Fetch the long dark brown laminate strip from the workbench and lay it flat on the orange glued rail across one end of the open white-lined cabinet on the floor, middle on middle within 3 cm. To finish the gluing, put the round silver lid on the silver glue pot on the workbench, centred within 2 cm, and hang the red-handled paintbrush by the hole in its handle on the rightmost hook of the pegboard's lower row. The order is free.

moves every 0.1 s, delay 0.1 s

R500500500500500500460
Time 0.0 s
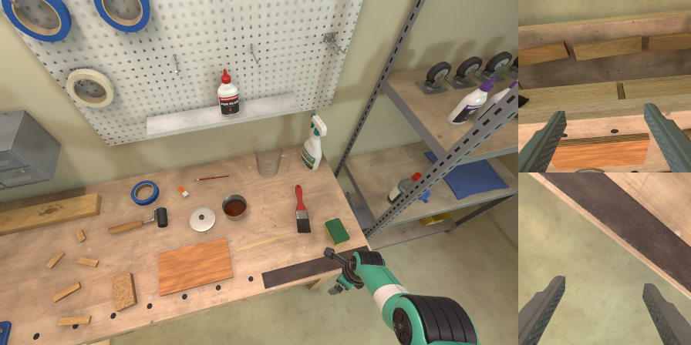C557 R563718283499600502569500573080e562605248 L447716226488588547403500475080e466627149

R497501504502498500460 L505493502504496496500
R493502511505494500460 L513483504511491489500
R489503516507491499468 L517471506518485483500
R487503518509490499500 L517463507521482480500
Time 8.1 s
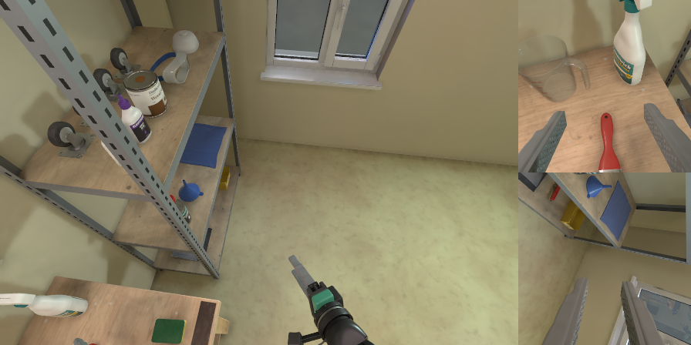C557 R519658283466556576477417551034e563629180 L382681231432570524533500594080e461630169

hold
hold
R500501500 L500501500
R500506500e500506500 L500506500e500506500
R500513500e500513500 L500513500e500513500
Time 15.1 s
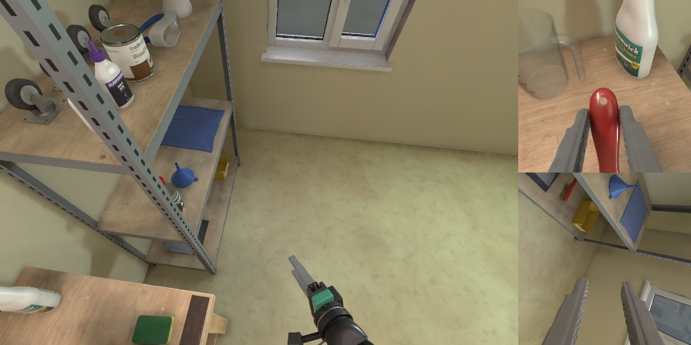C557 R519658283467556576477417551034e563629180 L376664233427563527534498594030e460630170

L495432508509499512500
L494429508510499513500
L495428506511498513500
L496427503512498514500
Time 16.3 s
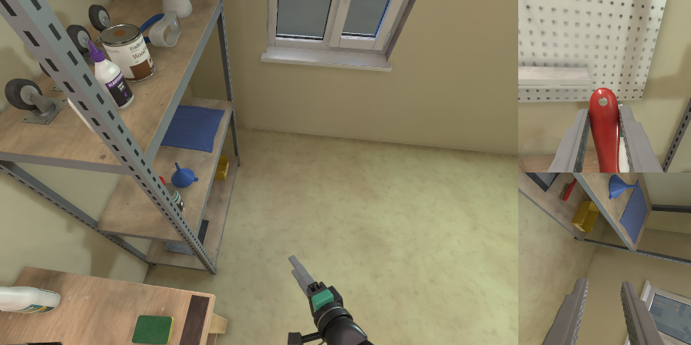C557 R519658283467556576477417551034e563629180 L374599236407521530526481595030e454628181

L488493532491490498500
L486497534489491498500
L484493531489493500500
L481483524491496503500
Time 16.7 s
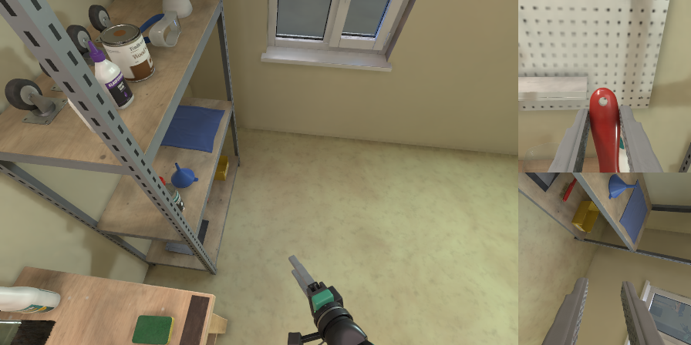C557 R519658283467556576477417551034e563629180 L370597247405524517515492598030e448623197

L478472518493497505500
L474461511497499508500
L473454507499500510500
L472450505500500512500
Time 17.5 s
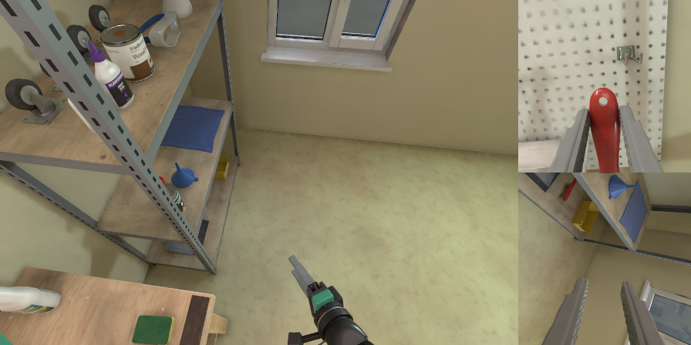C557 R519658283467556576477417551034e563629180 L355573253401508513513500599030e438612209

hold
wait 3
L499499501500500499500
L495494506500499492500
L490488513499499485500
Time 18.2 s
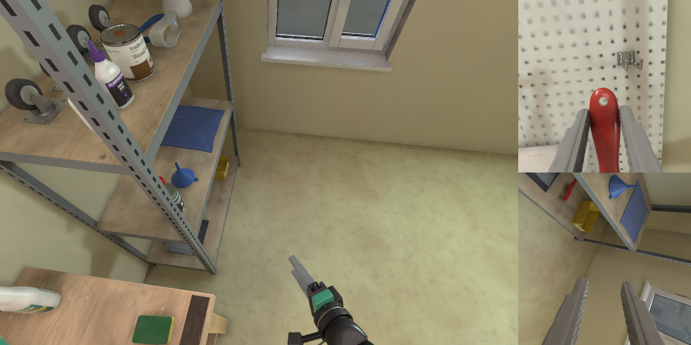C557 R519658283467556576477417551034e563629180 L354573253401508513513500599030e437611211

L487482518498498479500
L486481521498499476500
L486482521498500476500
L486484521498500477500
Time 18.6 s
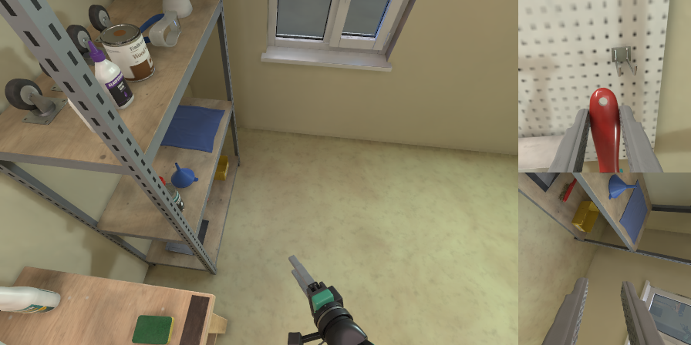C557 R519658283467556576477417551034e563629180 L350568258405530511511499599030e428594222

L485486520498500479500
L483489518499499480500
L483492517499500482500
L483494515499500484500
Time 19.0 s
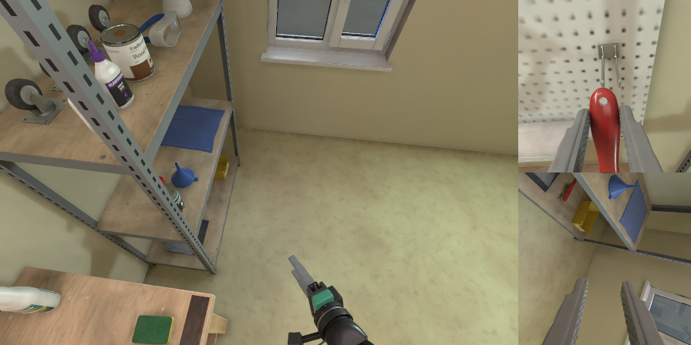C557 R519658283466556576477417551034e563629180 L345564265415552509510498600030e420574228

L484496514499500486500
L487497511500499488500
L491499507500499491500
hold
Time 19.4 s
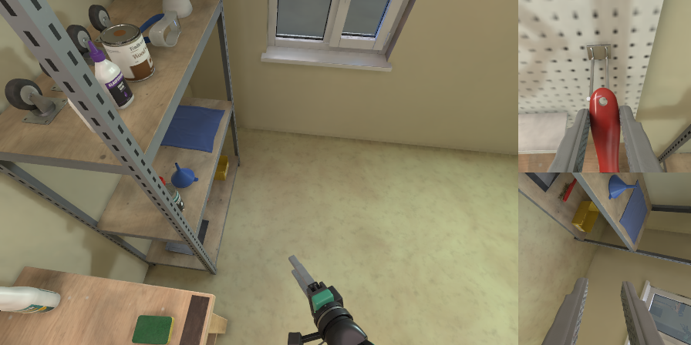C557 R519658283466556576477417551034e563629180 L340562269424565508508498600030e415558228

hold
hold
hold
hold
L499504501500501500500
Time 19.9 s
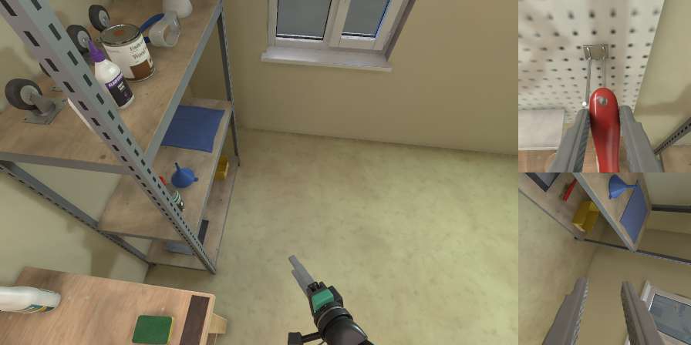C557 R519658283467556576477417551034e563629180 L339562270426567508508498600030e415556228

L498507501
L497509501
L497509500
L496509500
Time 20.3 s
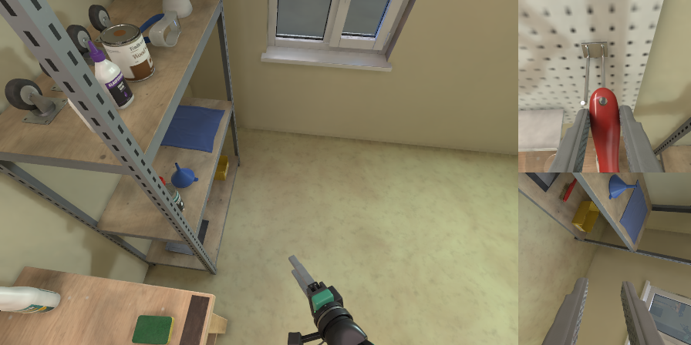C557 R519658283467556576477417551034e563629180 L338565270426567508509498600030e415558227

L496508500
L496507501
L497507501
L497508501
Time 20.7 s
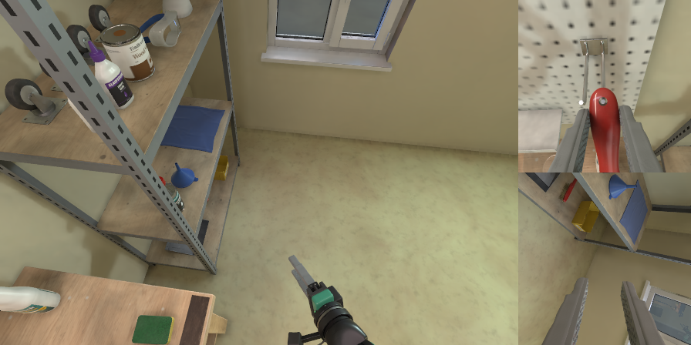C557 R519658283467556576477417551034e563629180 L337567270426567508509498600030e414559227

L496508501
L496508501501500503500
L495507500501500507500
L496505500502500513500
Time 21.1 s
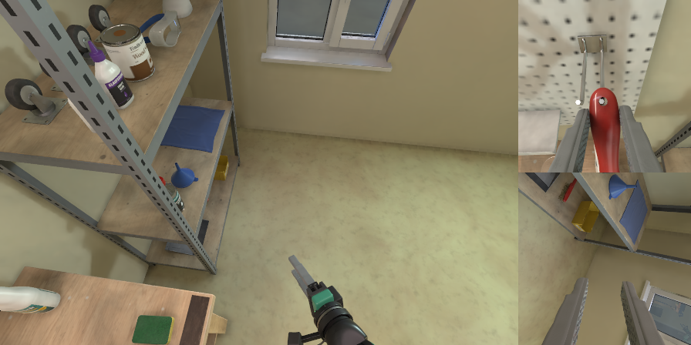C557 R519658283467556576477417551034e563629180 L336570270424565509509497600030e414562227

L496505500502500517500
L496504500502500519500
L496504500503500520500
L496504500503500520500
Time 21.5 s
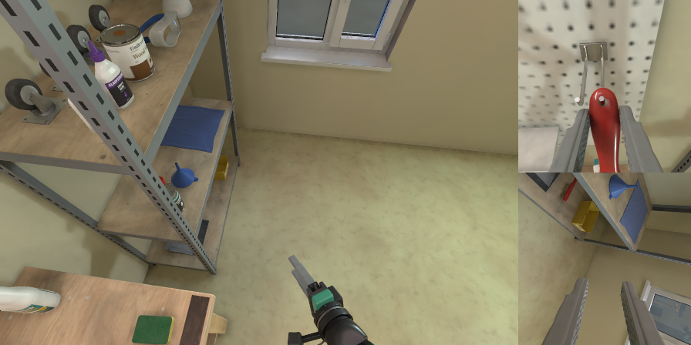C557 R519658283467556576477417551034e563629180 L334571270413547510510497599030e418577226

L496503500503500521500
L496503500502500521500
L496502500502500521500
L496502500503500521500
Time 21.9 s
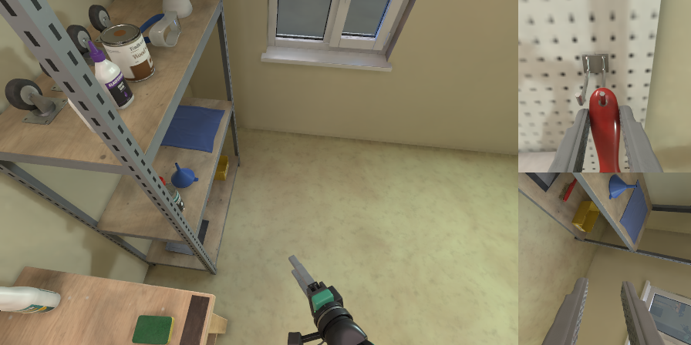C557 R519658283467556576477417551034e563629180 L333572270404524511511496599030e423589223

L496501501503500521500
L496501501503500521500
L496501501503500521500
L496500501503500521500
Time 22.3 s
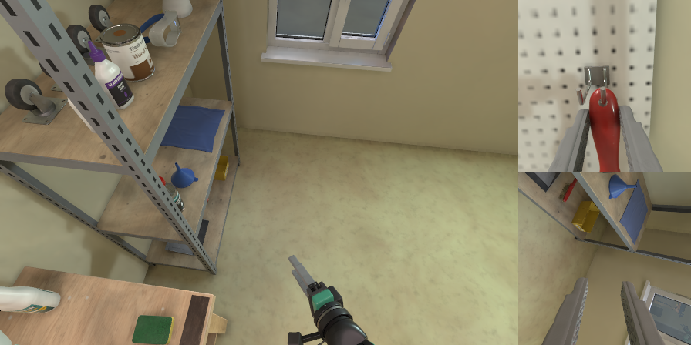C557 R519658283467556576477417551034e563629180 L331572270401500511511495599030e426596219

L495500501502500521500
L494501501502500518500
L492501502501501514500
L490502503501501508500
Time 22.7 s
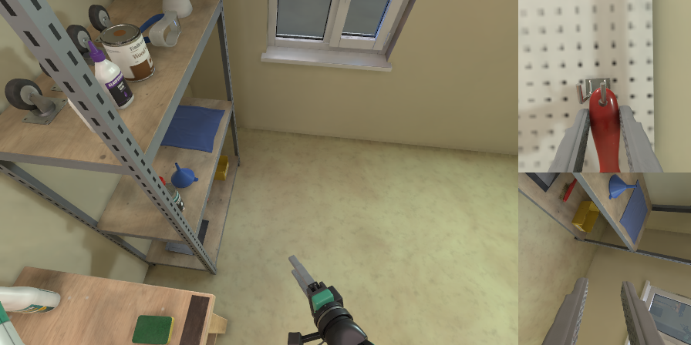C557 R519658283467556576477417551034e563629180 L329572271403479511512495599030e425599217

L489502502
L492502502
L495502501
L498502500
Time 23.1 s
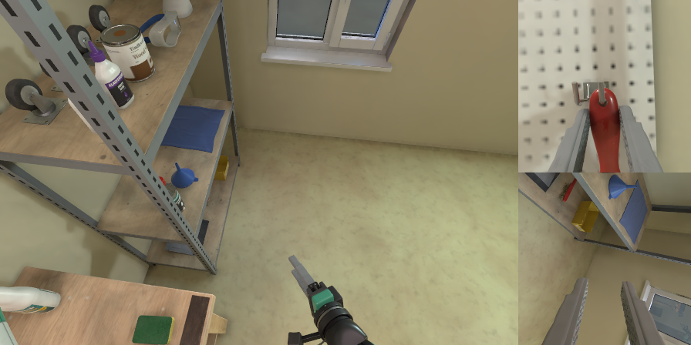C557 R519658283467556576477417551034e563629180 L327572271404475512513495599030e424597217

hold
hold
L500500500500500500500
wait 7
L500500500500500500517
hold
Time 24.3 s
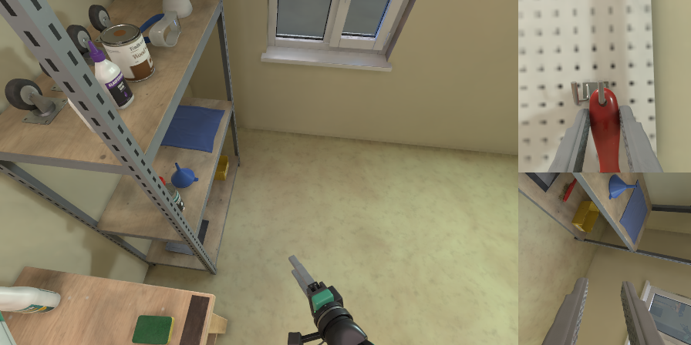C557 R519658283467556576477417551034e563629180 L326572271404475512513495599030e423597217

hold
hold
hold
L505503499
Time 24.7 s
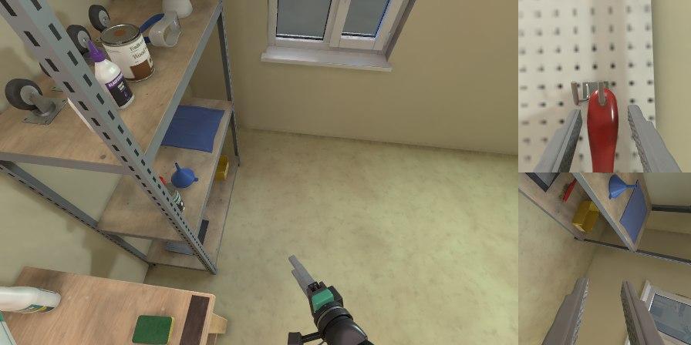C557 R519658283467556576477417551034e563629180 L326572271404475512513495599047e423597217

L513509497
L524514495500499499500
L532517491
L536519485501498499500
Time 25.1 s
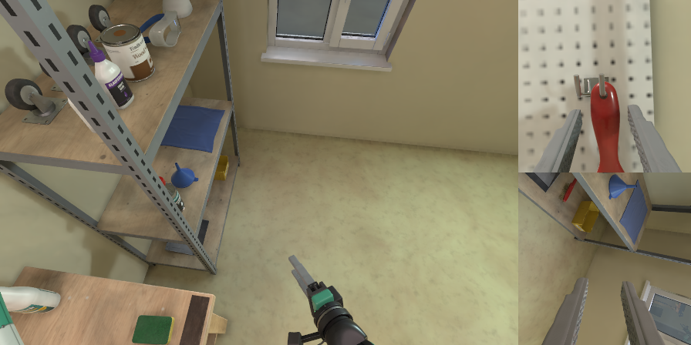C557 R519658283467556576477417551034e563629180 L331575270404476511513495599047e428602215

L534523478501497498500
L529527470502495496500
L523532462503493493500
L517537455503491492500
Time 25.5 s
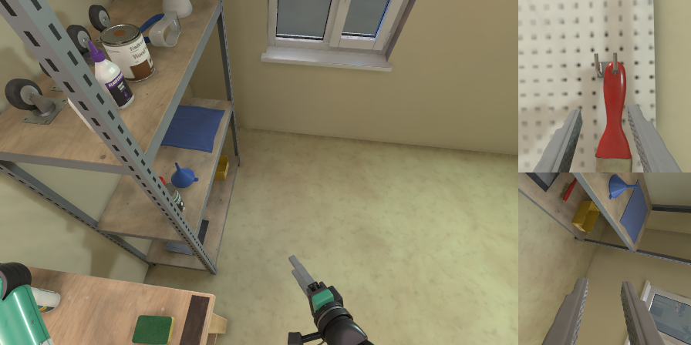C557 R519658283467556576477417551034e563629180 L342583263403479508509494599047e436612209

L512541448504490490500
L509544444504489489500
L509545442504489488500
L511545442504489488500
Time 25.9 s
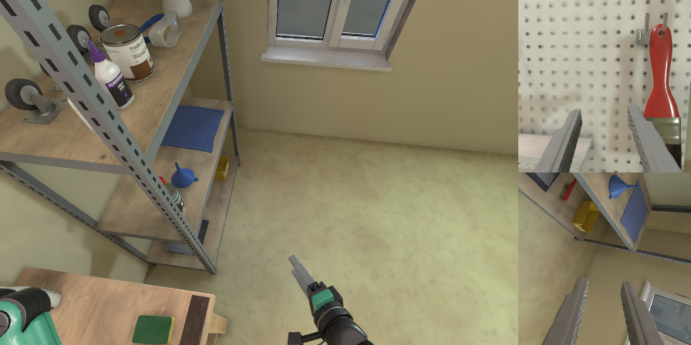C557 R519658283467556576477417551034e563629180 L346596247401490497498489599047e441620199

L514544442504489488500
L517544442503489487500
L519543442503488487500
L521542442503489486500
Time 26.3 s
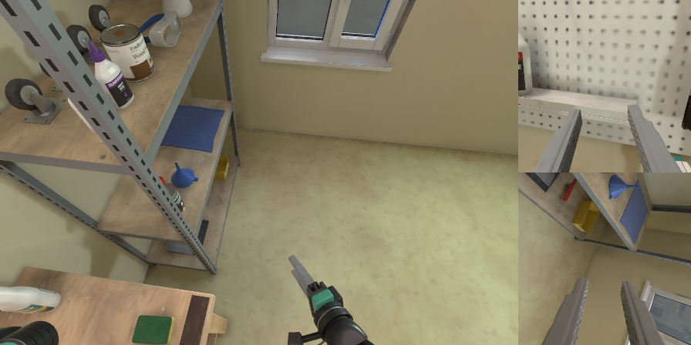C557 R519658283467556576477417551034e563629180 L351610228401504486485486598047e447625189

L522541442503489486500
L520541443502489486500
L516540444501490486500
L511540445500490487500
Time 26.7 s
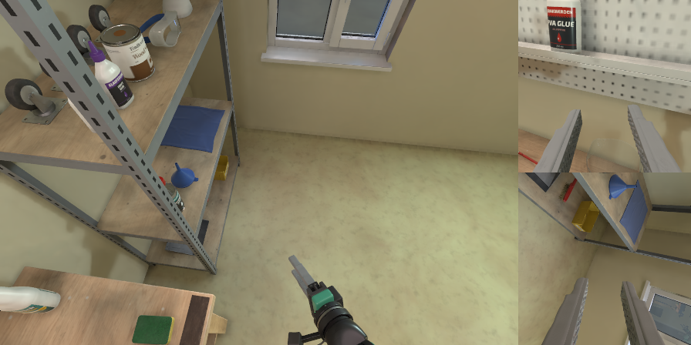C557 R519658283467556576477417551034e563629180 L358624210405520475472487595047e453628179

L506540445499491487500
L500540445498491487500
L495541444498491488500
L494542443499491488500
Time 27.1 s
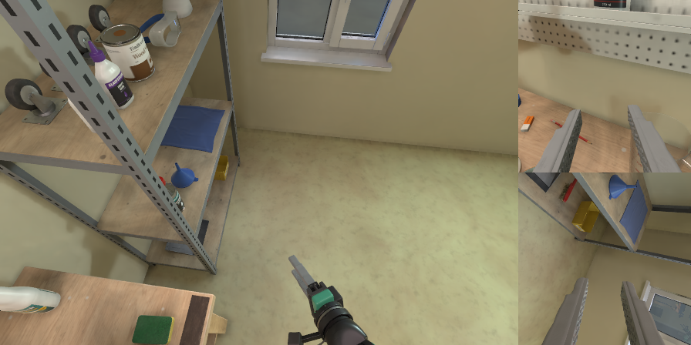C557 R519658283466556576477417551034e563629180 L359637192412533465461493592047e457629172

L495543443499491488500
L498543443500491488500
L502543443501491489500
L506543443503491489500
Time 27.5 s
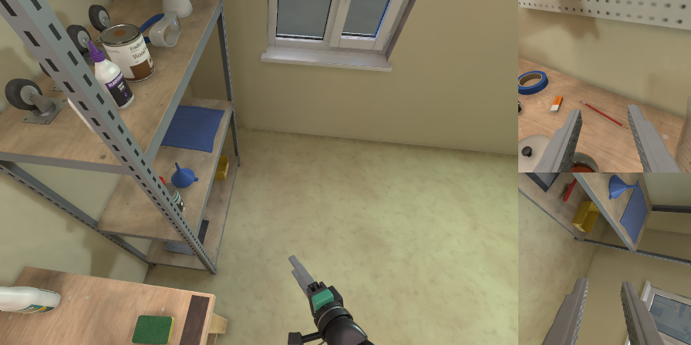C557 R519658283466556576477417551034e563629180 L358651173421543457451499587047e459630169

L511544443504491489500
L515543444505490490500
L520543445506489491500
L524542447507489491500
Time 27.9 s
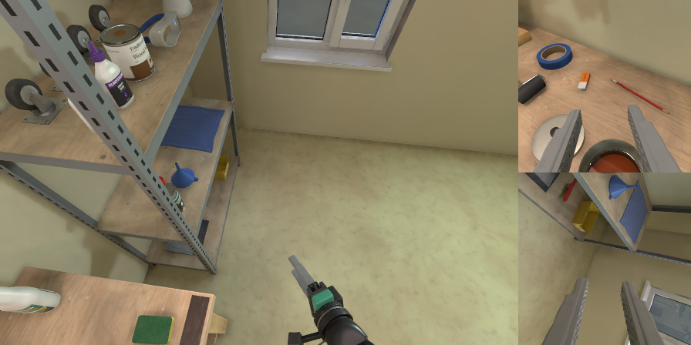C557 R519658283466556576477417551034e563629180 L361665154432554451443502582047e462630167

L528542449508488492500
L525534460506490494500
L516520476504494496500
hold
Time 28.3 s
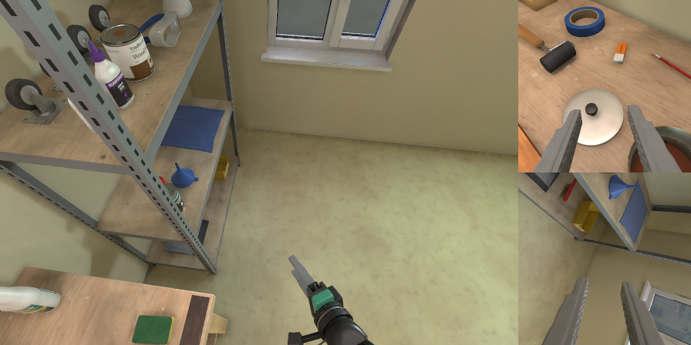C557 R519658283467556576477417551034e563629180 L369678139443564448433500574047e465630167

L502502497
hold
hold
hold
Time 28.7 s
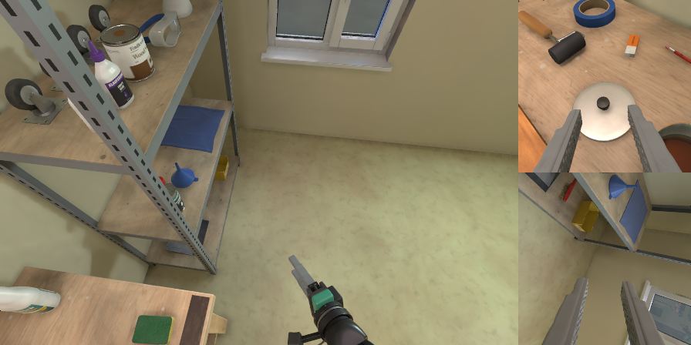C557 R519658283467556576477417551034e563629180 L370679137444565448432501574047e465630167

hold
L492513492
L485526484500500501500
L480535478
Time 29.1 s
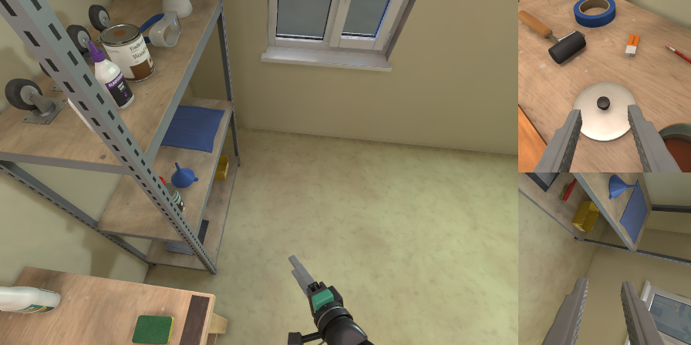C557 R519658283467556576477417551034e563629180 L369681136444565448432501574047e462630167

L480536478
L482534481500500501500
L484530484
L488526487
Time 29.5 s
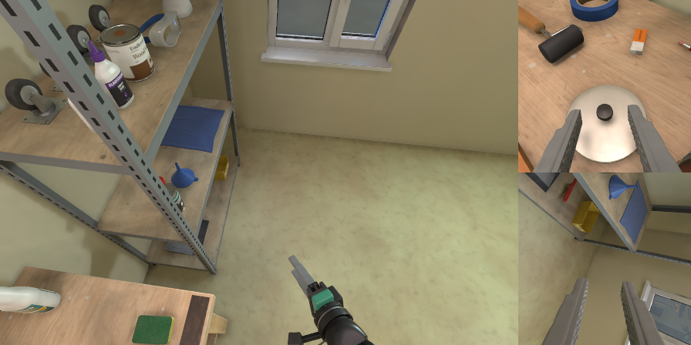C557 R519658283466556576477417551034e563629180 L363692129443564448432500574047e453629167

L491521490
L494514495
hold
hold
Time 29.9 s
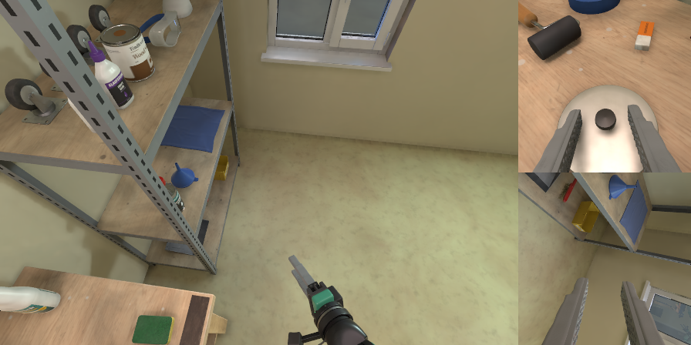C557 R519658283467556576477417551034e563629180 L360699126443564448432500574047e447628165

L500501500
hold
hold
hold
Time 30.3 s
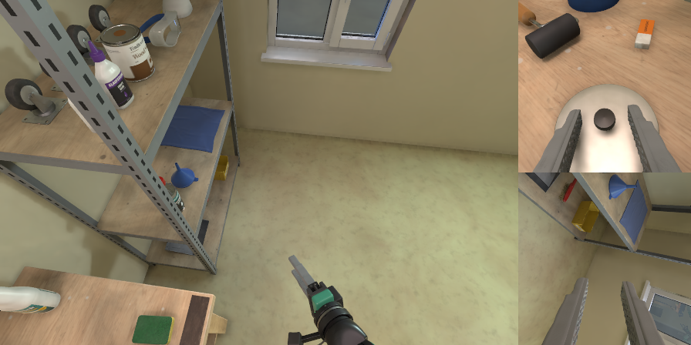C557 R519658283467556576477417551034e563629180 L360699126443564448432500574047e447628165

hold
L500500500500500500460
L500500500500500500460
L500500500500500500460
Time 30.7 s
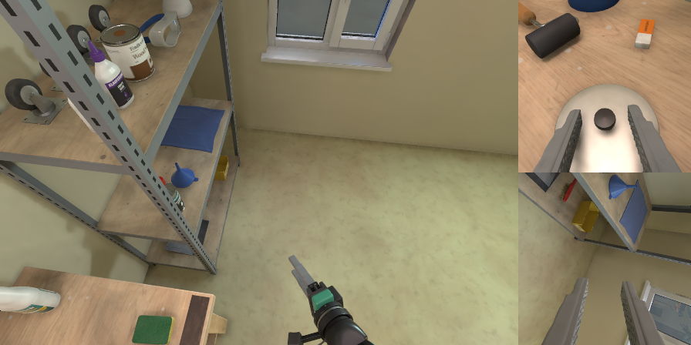C557 R519658283467556576477417551034e563629180 L360699126443564448432500574042e447628165

L500500500500500500466
hold
hold
L500494500
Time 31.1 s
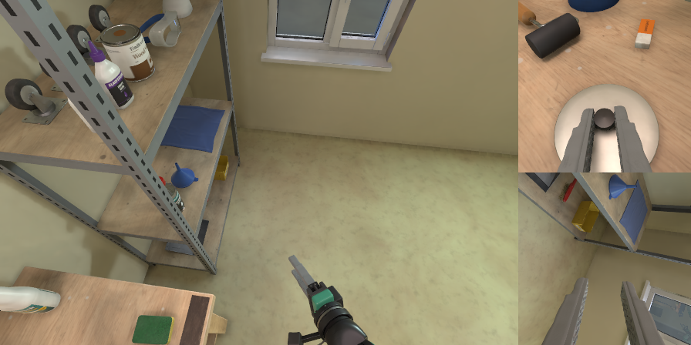C557 R519658283467556576477417551034e563629180 L360699126443564448432500574020e447628165

L500482499
L502471500
L506466502
L512465506
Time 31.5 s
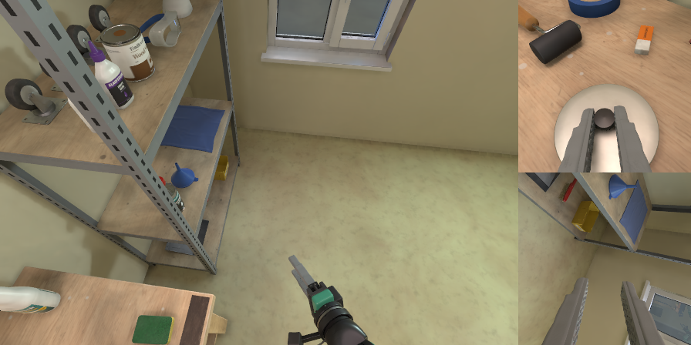C557 R519658283467556576477417551034e563629180 L360693126443564448432500574019e451629166

L519467509
L525468512
L531470514500500499500
L529475513
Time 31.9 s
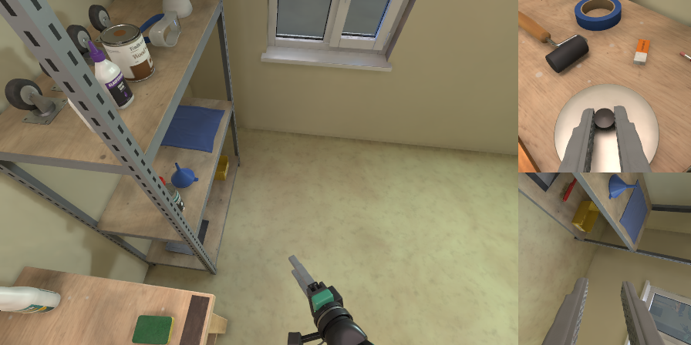C557 R519658283467556576477417551034e563629180 L366682129443564448432500574019e462630167

L520484508
hold
hold
hold
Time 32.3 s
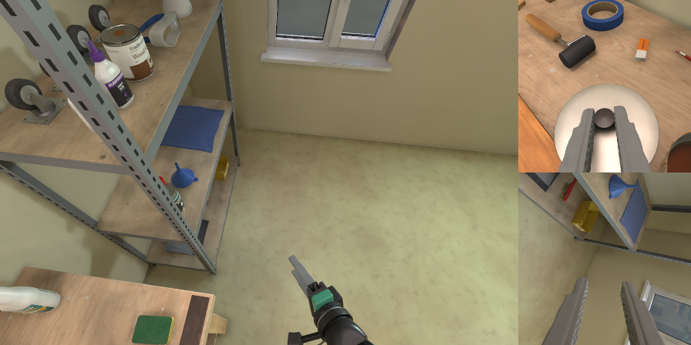C557 R519658283467556576477417551034e563629180 L373677132444565448433500574019e467630168

hold
L495501517
L489502534
L484503549
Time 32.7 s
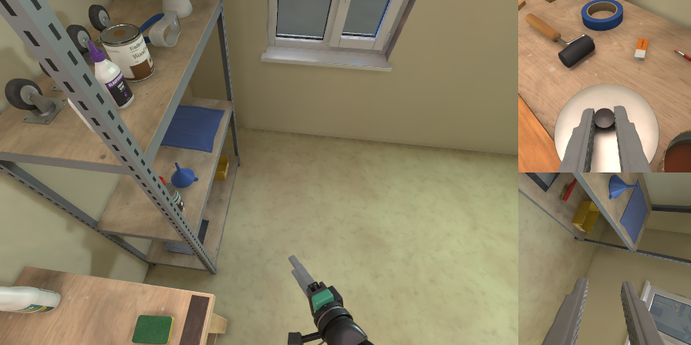C557 R519658283467556576477417551034e563629180 L371677136444564448432500574019e466630167

L483503553
L484504553
L485505550
L488508541
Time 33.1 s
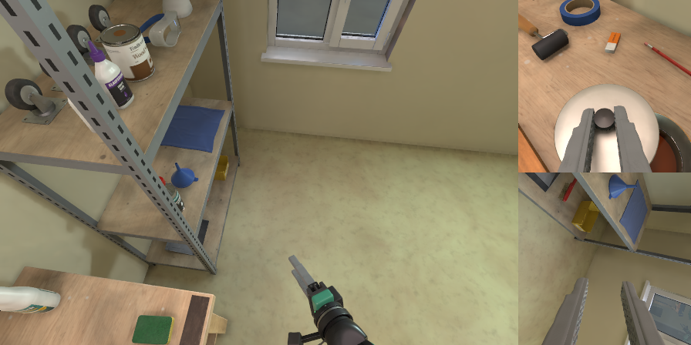C557 R519658283467556576477417551034e563629180 L366679153444564448432501574019e458630168

L491511531
L495514518
L497515509
L499515503
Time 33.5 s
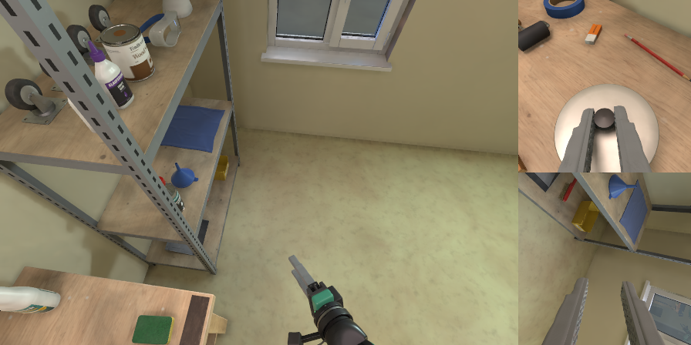C557 R519658283467556576477417551034e563629180 L364683161444564448432501574019e453629171

L500513501
hold
hold
L500502500500500500500
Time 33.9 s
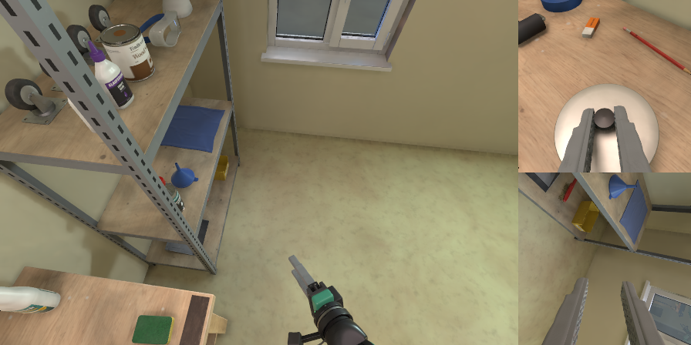C557 R519658283467556576477417551034e563629180 L363686161443564448432500574019e452629171

hold
hold
hold
L500500500
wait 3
L500500500500500500515
hold
hold
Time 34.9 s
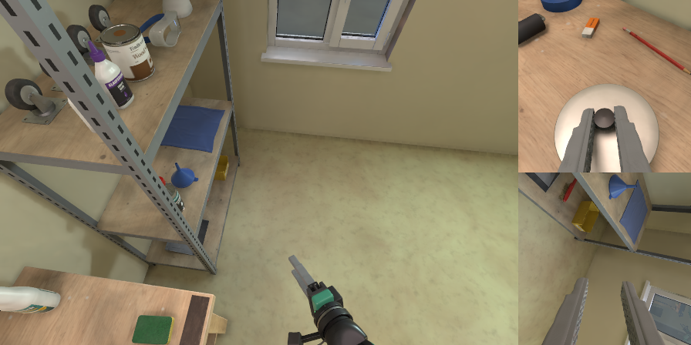C557 R519658283467556576477417551034e563629180 L363686161443564448432500574029e452629171

hold
L503495502
L508482508
L513469513499501501500
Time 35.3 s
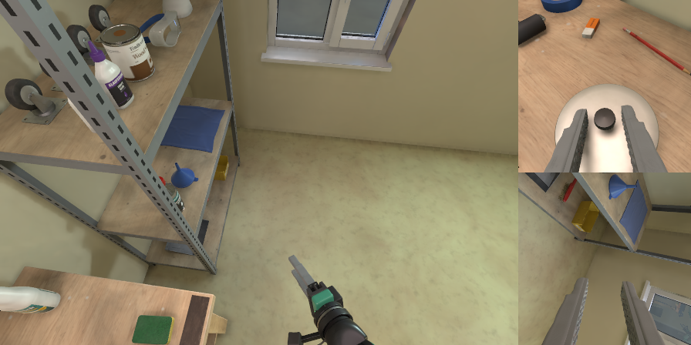C557 R519658283467556576477417551034e563629180 L364684162443564448432500574034e453629171

L515459515498502503500
L514455514497505507500
L510451511494508513500
L506447510492513519500
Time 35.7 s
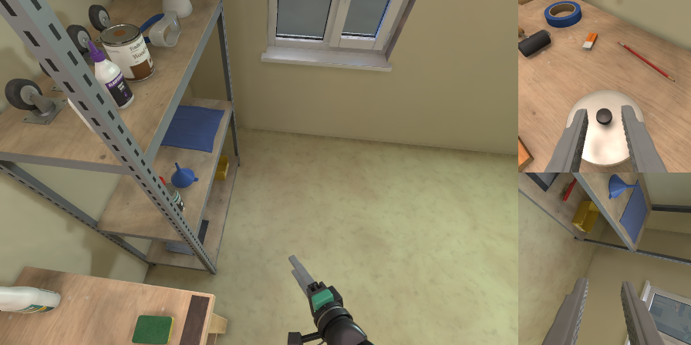C557 R519658283467556576477417551034e563629180 L369670167437559449436498577034e460630168

L503441511489518524500
L503436514488522527500
L505432520487525528500
L509430527486527527500
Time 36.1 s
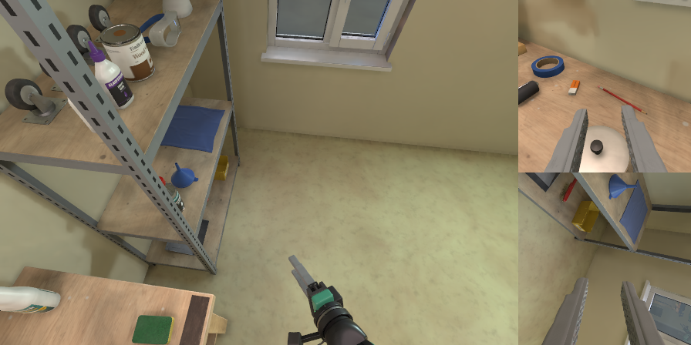C557 R519658283467556576477417551034e563629180 L370650171414533460456493589034e471629160

L513430534486528526500
L518432539486529525500
L522436544487529524500
L527440548487530523500
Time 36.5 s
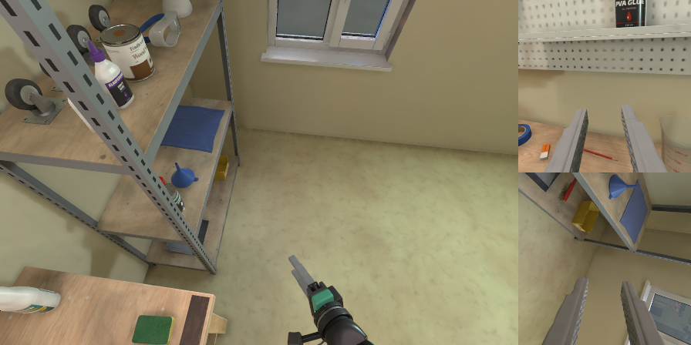C557 R519658283467556576477417551034e563629180 L375628182401503487487500599034e480625149

L531445551486530521500
L536450554485530520500
L540457556484531519500
L544463558484531518500
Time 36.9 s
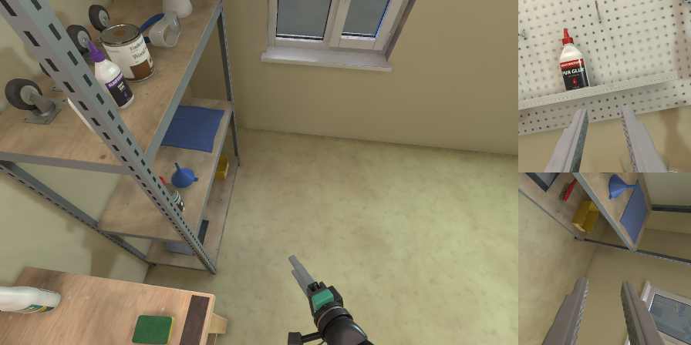C557 R519658283467556576477417551034e563629180 L385611199404481521518516597034e484621140

L549471560483531517500
L552479561482531516500
L555488560480531515500
L558497559479530515500
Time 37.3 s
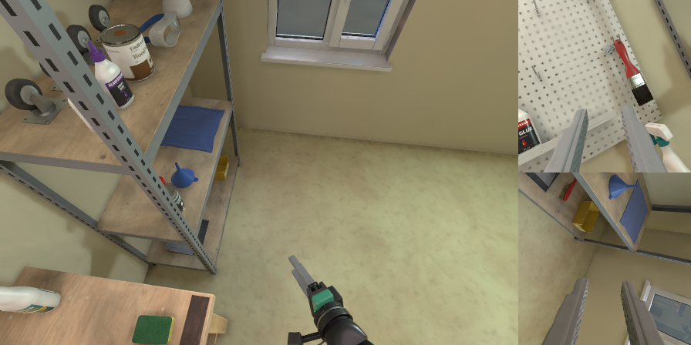C557 R519658283467556576477417551034e563629180 L401603218421473555543539581034e484618133

L559507557477529515500
L560516555476529515500
L560524552475528515500
L560531550475527515500
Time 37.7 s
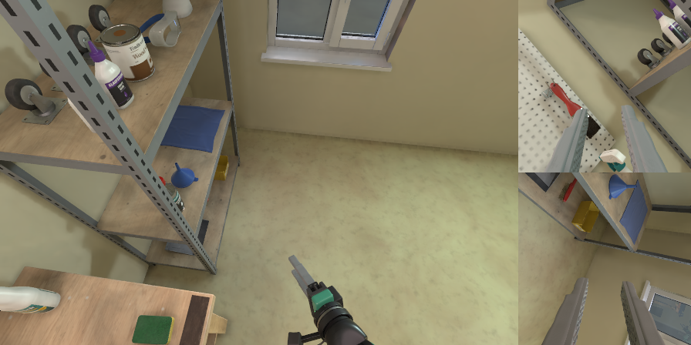C557 R519658283467556576477417551034e563629180 L419607235446480582556565552034e481617130

L560536546475527516500
L560541543475527517500
L558546540475527517500
L554552537474525518500
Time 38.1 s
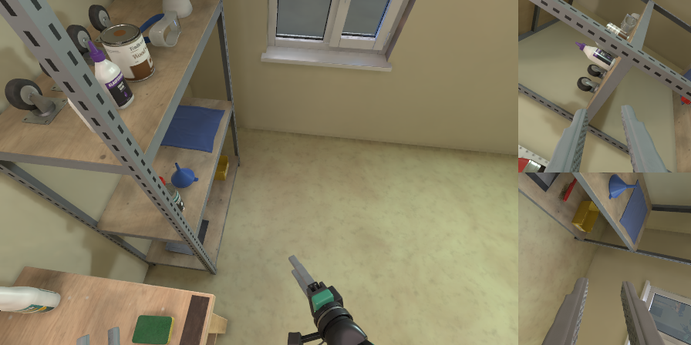C557 R519658283467556576477417551034e563629180 L438619250474498597552584516034e475620132

L547558533473523519500
L539563530471520520500
L529567527469517521500
L519568525468514522500
